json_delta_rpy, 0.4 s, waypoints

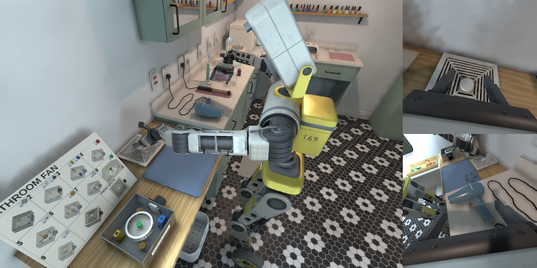R 442 -465 240, 14 81 -57, 98 -17 0, 110. L 711 102 75, 81 1 -58, 1 -100 0, 68. Base. Camera 101 685 773, 29 -71 -64, -93 -38 0

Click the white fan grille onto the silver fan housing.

{"right": {"position": {"x": -0.1, "y": 0.3, "z": 0.4}}, "left": {"position": {"x": 2.5, "y": -1.9, "z": -15.0}, "rotation": {"roll": -0.1, "pitch": -0.3, "yaw": -0.3}}}
